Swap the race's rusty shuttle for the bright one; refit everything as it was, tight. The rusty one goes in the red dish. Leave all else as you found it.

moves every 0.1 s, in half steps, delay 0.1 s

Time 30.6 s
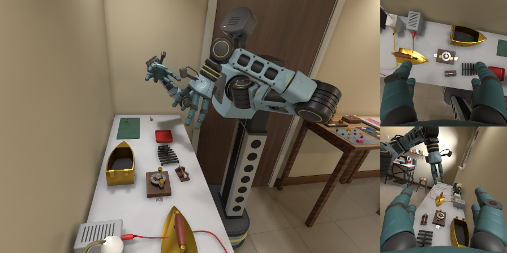C528 R472556457532507406410473467112t519434631i519566631m481566631r481434631e496606543 L499566394459590487463496593112t519566631i519434631m481434631r481566631e590541379

R503498503 L502498501
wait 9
B500503504
B500512515
R502500500 L502500501 B500525531
B500537546
B500547559
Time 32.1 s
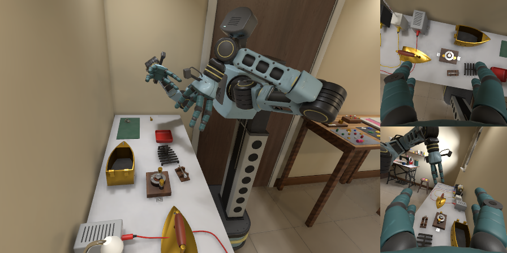C528 R474555451536507407411473463112t519434631i519566631m481566631r481434631e495606535 L503565389459590485459497591112t519566631i519434631m481434631r481566631e596541375

B500554567
B499558572
B498559573
B498556571
B499551564
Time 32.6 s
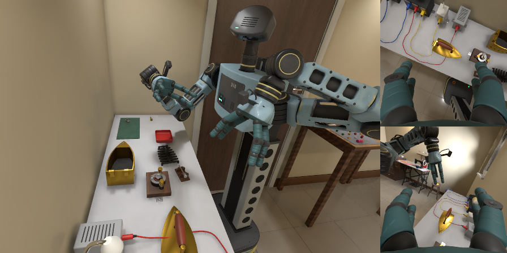C528 R493556400557507418422473443112t519434631i519566631m481566631r481434631e493606490 L536566348464590476439496579112t519566631i519434631m481434631r481566631e629541358

B500543554
B500533541
B500520526
hold
hold
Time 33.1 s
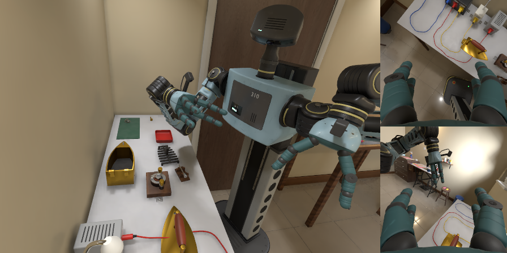C528 R515556368571508430434473430112t519434631i519566631m481566631r481434631e498606457 L567566324468590470426496567112t519566631i519434631m481434631r481566631e655541351

hold
hold
hold
hold
hold
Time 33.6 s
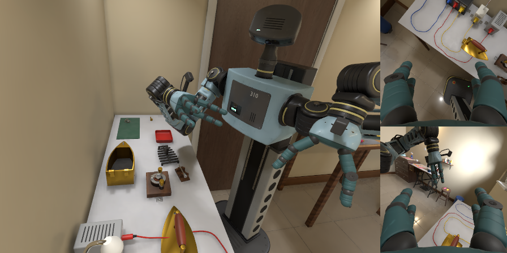C528 R515556369571507430434473430112t519434631i519566631m481566631r481434631e498606457 L566566325469590470426496567112t519566631i519434631m481434631r481566631e655541351

hold
hold
hold
hold
R495508505500502510500t500507500i500493500m500493500r500507500
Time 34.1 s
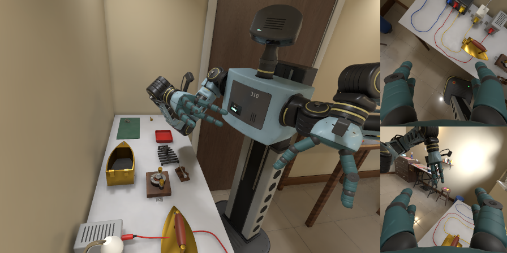C528 R515556369571507430434473430112t519434631i519566631m481566631r481434631e498606457 L566566325469590470426497567112t519566631i519434631m481434631r481566631e655541351

R486518509503506522500t500512500i500488500m500488500r500512500
R473536515505510540500t500511500i500489500m500489500r500511500
R463550519506512554500t500511499i500489499m500489499r500511499
R456560523509512566500t500511500i500489500m500489500r500511500
R453564525511512571500t500511494i500489496m500489496r500511496
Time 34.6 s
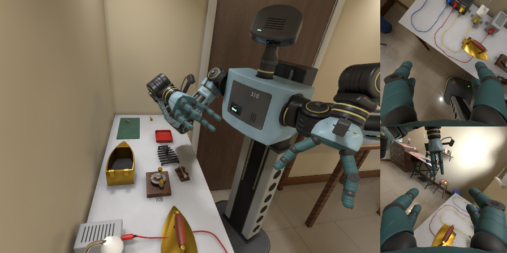C528 R511561370565521427436463432089t519448631i519553631m481553631r481447631e495605460 L566566325469590470426496567112t519566631i519434631m481434631r481566631e655541351

R451568526513508573500t500513487i500488489m500488489r500512489
R451570528515506574500t500516483i500484484m500484484r500516484
R449572526519502572500t500513486i500485484m500485484r500515484
R449572528523500571500t500510490i500489488m500489488r500511488
R449574528526496566500t500508495i500492492m500492492r500508492
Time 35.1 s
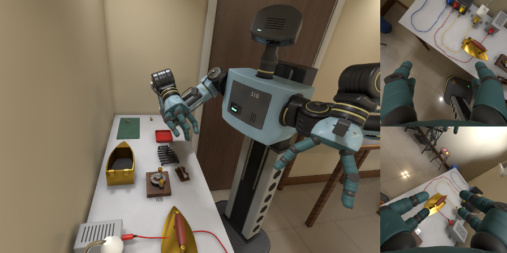C528 R501575375542554427456442431045t519470615i519532617m481532617r481468617e486600468 L566566325469590470426496567112t519566631i519434631m481434631r481566631e655541351

R451574528528494565500t500509497i500492495m500492495r500508495
R451576528531492561500t500510499i500491498m500491498r500509498
R451578528534488558500t500507500i500491499m500491499r500509499
R451580528539486551500t500505500
R451582528541484546500t500504500i500495500m500495500r500505500
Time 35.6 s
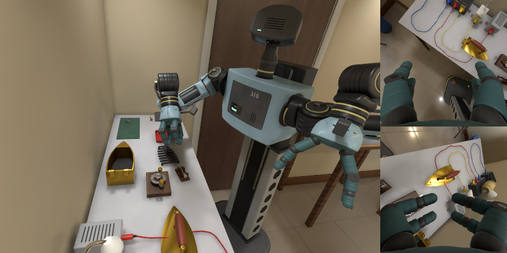C528 R490591380515580442486444419019t519484609i519519609m481519609r481481609e480594473 L566566325469590470426496567112t519566631i519434631m481434631r481566631e655541351

R451584528544482541500i500495500m500495500r500505500
R451586526547480536500t500502498i500496498m500496498r500504498
R451586526550478529500t500507495i500490493m500490493r500510493
R454584525552478521500t500503499i500496498m500496498r500504498
R460574524546480514500t500505498i500493496m500493496r500507496e495474470
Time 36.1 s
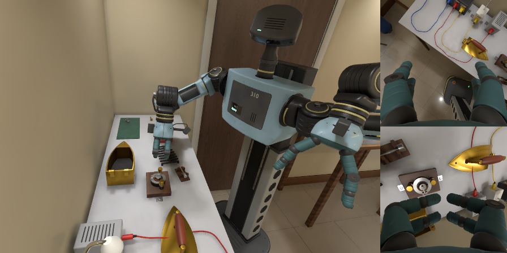C528 R480609386496595470510471405005t519490607i519511607m481511607r481489607e477589471 L566566325469590470426496567112t519566631i519434631m481434631r481566631e655541351

R468562520541484509500t500497503i500503504m500503504r500497504e494470475
R477546516530490505500e495476481
R484530512521494503500
R492516508511496502500t500498501
hold
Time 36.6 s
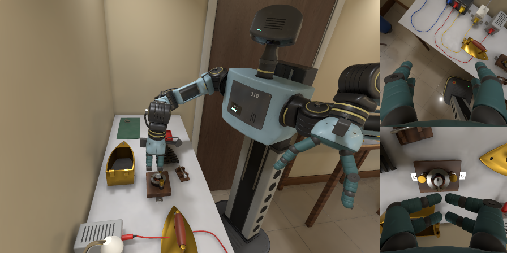C528 R473621390492600496521498402005t519489609i519510609m481510609r481490609e477585466 L566566325469590470426496567112t519566631i519434631m481434631r481566631e655541351

Ri500501500m500501500r500499500
hold
hold
hold
hold
R501498504
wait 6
R501512506
R502524510
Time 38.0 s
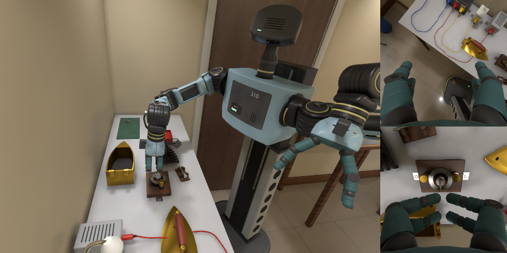C528 R473622390492600498522500403007t519488609i519512609m481512609r481488609e477584466 L566566325469590470426496567112t519566631i519434631m481434631r481566631e655541351

R503538512
R503544512
R502544510
R502540508
R502534508
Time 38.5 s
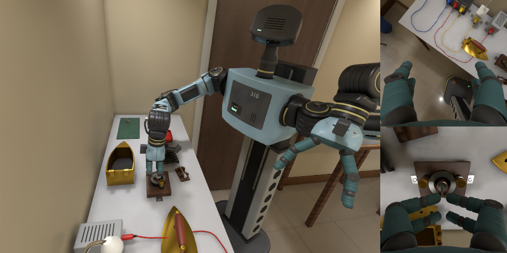C528 R473629392492600498522500403007t519488609i519512609m481512609r481488609e477587468 L566566325469590470426496567112t519566631i519434631m481434631r481566631e655541351

R501526504
R501518504
R501512504t500505500i500495500m500495500r500505500
R500510502
R500508502t500505500i500495500m500495500r500505500
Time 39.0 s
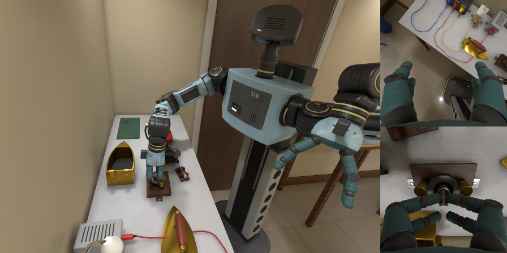C528 R473634392492600498522500403005t519489609i519511609m481511609r481489609e478589469 L566566325469590470426496567112t519566631i519434631m481434631r481566631e655541351

R500508502t500501499i500499499m500500499r500500499
Rt500508493i500488490m500489490r500511490
Rt500515485i500478477m500480477r500520477
Rt500518481i500475469m500477470r500523470
Ri500476471m500478473r500522473
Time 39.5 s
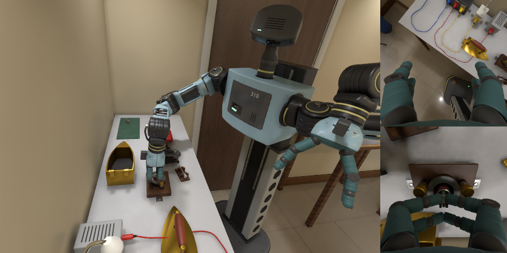C528 R473635392492600498522500403000t519493607i519507607m481505606r481495606e478590469 L566566325469590470426496567112t519566631i519434631m481434631r481566631e655541351

Rt500517483i500476472
Rt500517484
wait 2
R500498502
R500494502
R500488502
R500484502
R500480502
R500476502
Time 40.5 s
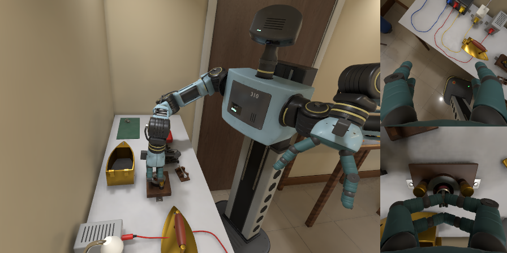C528 R473635392492600498522500403000t519493608i519507608m481504606r481496606e478590469 L566566325469590470426496567112t519566631i519434631m481434631r481566631e655541351

R501470504t500517481i500477469
R501476504
R501474504
R500472502
R500478502t500517483
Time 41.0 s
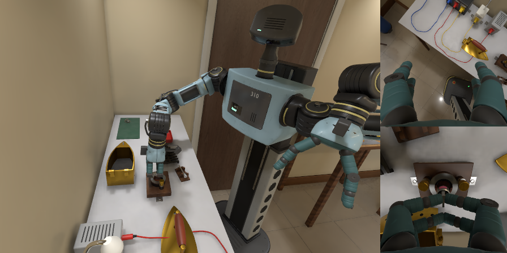C528 R473630392492600498522500403000t519493607i519507608m481504606r481496606e477588469 L566566325469590470426496567112t519566631i519434631m481434631r481566631e655541351

hold
hold
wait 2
R496490509
R490480519
R478472538
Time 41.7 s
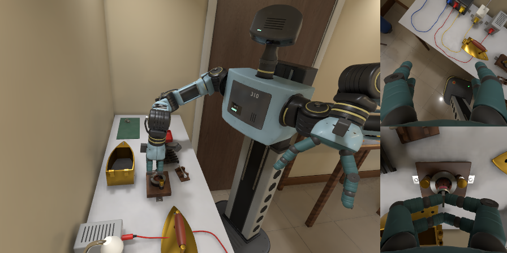C528 R473627392492600498522500403000t519493607i519507608m481504606r481496606e477587469 L566566325469590470426496567112t519566631i519434631m481434631r481566631e655541351

R467472559
R447478588
R434484612
R423490629
R419494636
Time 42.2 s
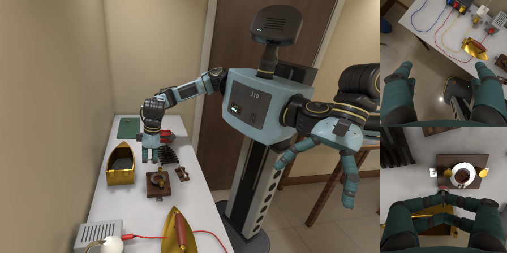C528 R466623405492600498522499403000t519493607i519507608m481504606r481496606e474586481 L566566325469590470426496567112t519566631i519434631m481434631r481566631e655541351

R415498639e500474625
R415498639e508468621
R415498639
R415498639
R417498638t500517484i500477468
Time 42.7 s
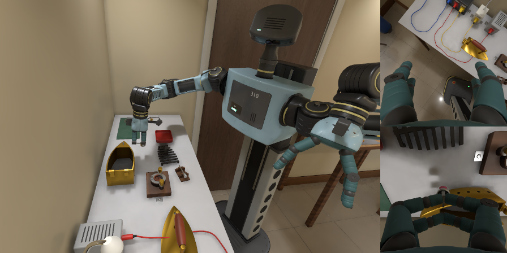C528 R449622432492600497522499403000t519493607i519507608m481504606r481496606e474581506 L566566325469590470426496567112t519566631i519434631m481434631r481566631e656541351

R417500638
R417502638
R417508636
R420526634
R424542624
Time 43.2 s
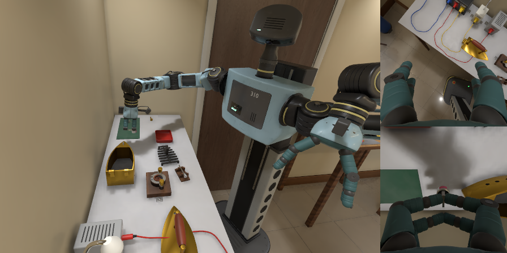C528 R433623459492600497522499403000t519493607i519507608m481504606r481496606e480574523 L566566325469590470426496567112t519566631i519434631m481434631r481566631e655541351

R439562600
R458572574
R475570543
R489560521
R498548509
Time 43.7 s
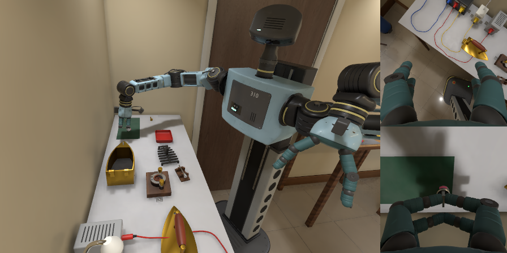C528 R421634478492600497522499403000t519493607i519507608m481504606r481496606e484573529 L566566325469590470426497567112t519566631i519434631m481434631r481566631e655541351

R501538504
R502528501
R502520500
R502514500
hold
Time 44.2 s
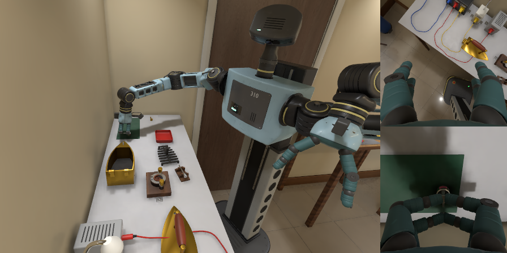C528 R420642480492600498522500403000t519493607i519507608m481504606r481496606e484575528 L566566325469590470426497567112t519566631i519434631m481434631r481566631e655541351

hold
R502504500
hold
hold
R500500502
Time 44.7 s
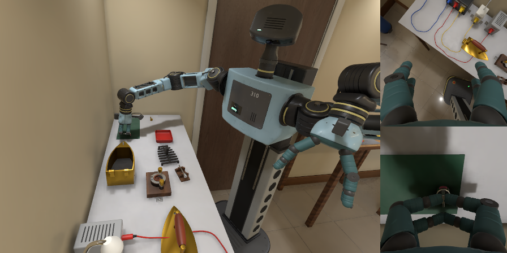C528 R420643480492600498522500403000t519493607i519506607m481504606r481496606e484575528 L566566325469590470426497567112t519566631i519434631m481434631r481566631e655541351

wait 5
Rm500479474r500521474
Rm500480474r500520474
Rt500512490i500481479m500485483r500515483
Rt500504498i500493495m500497496r500503496
Rt500499500i500501500m500505500r500495500
Rt500497500i500503500m500507500r500493500
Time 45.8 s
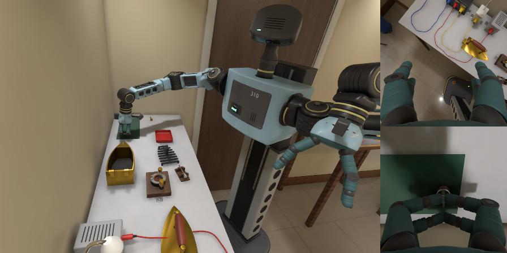C528 R420643480492600498522500403000t519492608i519508608m481506606r481494606e484575528 L566566325469590470426497567112t519566631i519434631m481434631r481566631e655541351

Rt500495500i500505500m500509501r500491501
Rt500493500i500507500m500508502r500492502
Rt500493501i500507501m500506502r500494502
Rt500494502i500507502m500503502r500497502
R502498500t500499502
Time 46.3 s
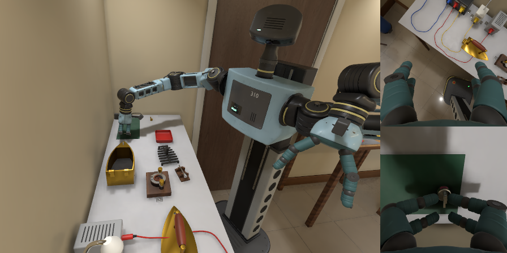C528 R420643480492600498522500403014t519484608i519514607m481516607r481484607e484575528 L566566325469590470426497567112t519566631i519434631m481434631r481566631e655541351

R502494500i500504502
R502486500t500502500i500502502m500500501r500500501
R502472500i500498501
R504458499t500495500i500503500m500505501r500495501
R505440497500504500500m500505500r500495500
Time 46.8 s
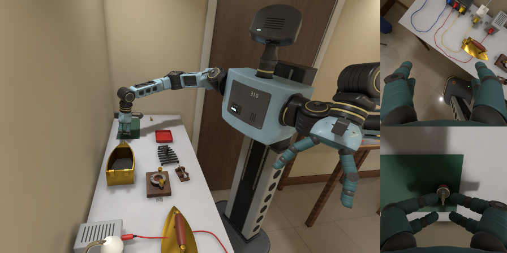C528 R420640479492600498522500403017t519484609i519517610m481517609r481483609e484575528 L566566325469590470426497567112t519566631i519434631m481434631r481566631e655541351

R510426489500514500500m500504500r500496500
R525418474502536500500
R541420456501562498500
R557438437501584498500
R567460425501600498500
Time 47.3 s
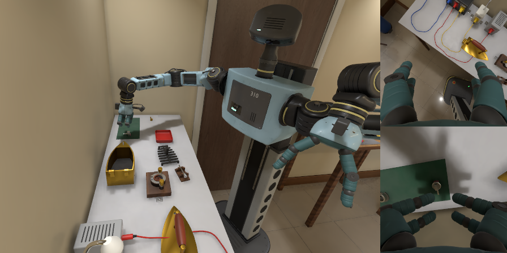C528 R424626475492600500501500400026t519479610i519521609m481521609r481479609e484572529 L566566325469590470426497567112t519566631i519434631m481434631r481566631e655541351

R575480419501606498500
R579492416501610498500
R583496415502612500500
R586498412502612500500
R588498410502612500500e479534437
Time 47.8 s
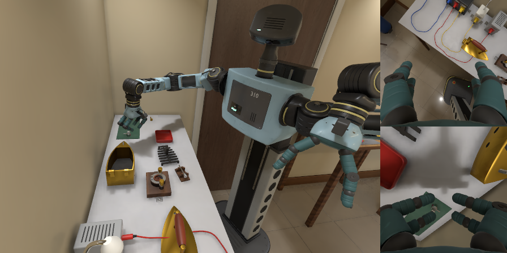C528 R439622458495600507434502425026t519479610i519521609m481521609r481479609e480576522 L566566325469590470426497567112t519566631i519434631m481434631r481566631e655541351

R589498407502612500500e476518434
R591498407502612500500e472498433
R591498405502612500500e470486431
R592498402501612498500e472486424
R591498399501612498500e475486418
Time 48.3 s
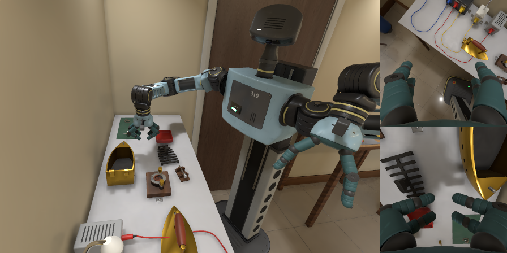C528 R457622439501599510400502492026t519479610i519521609m481521609r481479609e475580509 L566566325469590470426497567112t519566631i519434631m481434631r481566631e655541351

R590498395504612499500e479488410
R590500393504612499500e484488405
R588506391504612499500e493502401
R584514394502608500500e502514405
R573530407502594500500
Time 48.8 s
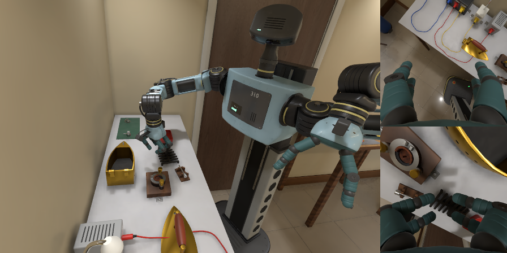C528 R474623418509599509423501564026t519479610i519521609m481521609r481479609e471578491 L566566325469590470426497567112t519566631i519434631m481434631r481566631e655541351

R557542427502574500500
R538548452500548500500
R521546475500528500500
R510540489
R504534499
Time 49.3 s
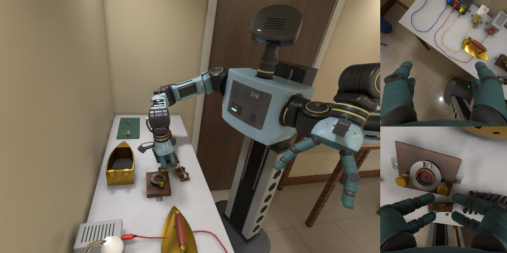C528 R484631405512599506455500590026t519479610i519521609m481521609r481479609e473583478 L566566325469590470426496567112t519566631i519434631m481434631r481566631e655541351

R500524502
R500518502
hold
R500506502
hold
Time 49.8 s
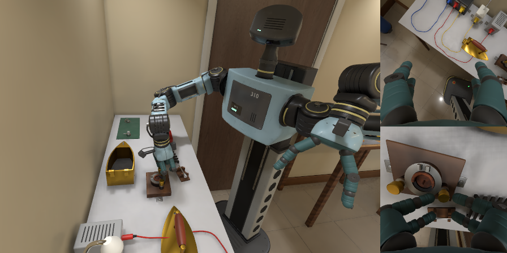C528 R484635405512599506456500590026t519479610i519521609m481521609r481479609e474585478 L566566325469590470426496567112t519566631i519434631m481434631r481566631e655541351

hold
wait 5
Rt500505500i500495500m500495500r500505500
hold
Rt500505500i500495500m500495500r500505500
Rt500505500i500495500m500495500r500505500
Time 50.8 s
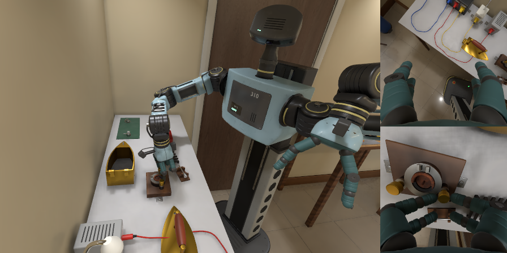C528 R484635405512599506456500590018t519483610i519517609m481517609r481483609e474585478 L566566325469590470426496567112t519566631i519434631m481434631r481566631e655541351

Rt500505500i500497500m500495500r500505500
Rt500500499i500500499m500495500r500505500
Rm500495500r500505500
Ri500500499m500495500r500505500
Rm500495500r500505500
